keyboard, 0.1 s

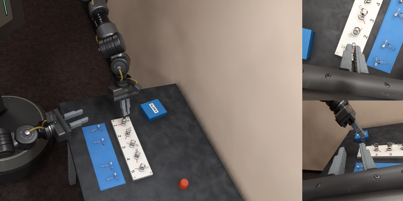R -77 889 640, 79 9 61, 61 0 -79, 30. L 89 934 724, 24 89 -38, -85 0 -53, 6. Camera 1041, 16 75 64, 98 -21 0

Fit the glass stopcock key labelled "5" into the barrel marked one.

L> f1 x6
